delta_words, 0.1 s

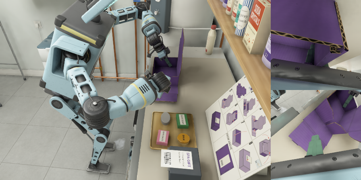R 120 696 904, 12 72 69, 50 -64 58, 0. L 211 743 1240, 53 84 -11, 14 4 99, 9. Base. Camera 1631, -2 61 79, 100 3 0

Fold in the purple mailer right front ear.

R left 4 down 5 near 46 tipnear 2 ccw 4 tipright 3 L right 1 away 2 tipnear 2 close 4 B500500500
